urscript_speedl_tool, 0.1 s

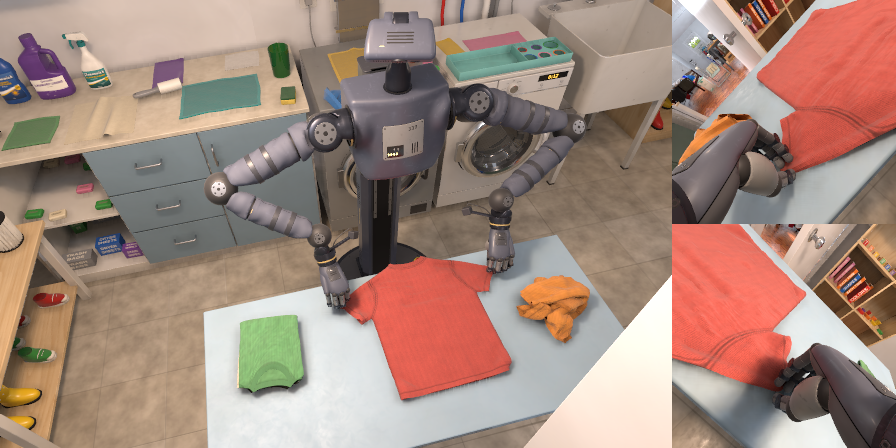R -55 1221 764, 0 100 0, 39 0 -92, 8, tips 14 36 124, 21 58 126, 4 58 125, -13 59 122, -28 61 109. L 421 1221 865, 0 100 0, 4 0 100, 7, tips 15 -36 125, 21 -59 126, 4 -58 125, -13 -58 122, -28 -61 109. Base. Camera 1237, -5 75 66, 100 6 0

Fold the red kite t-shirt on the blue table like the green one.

speedl(in_tool([0.000, 0.000, 0.000, 0.00, 0.00, 0.00]), a=5) # right
rq_move(235) # right
set_thumb([0.000, 0.000, 0.000]) # right
set_index([0.000, 0.000, 0.000]) # right
set_middle([0.000, 0.000, 0.000]) # right
set_ring([0.000, 0.000, 0.000]) # right
set_little([0.000, 0.000, 0.000]) # right
speedl(in_tool([0.000, 0.000, 0.000, 0.00, 0.00, 0.00]), a=5) # left
rq_move(237) # left
set_thumb([0.000, 0.000, 0.000]) # left
set_index([0.000, 0.000, 0.000]) # left
set_middle([0.000, 0.000, 0.000]) # left
set_ring([0.000, 0.000, 0.000]) # left
set_little([0.000, 0.000, 0.000]) # left
set_base([0.000, 0.000, 0.00])
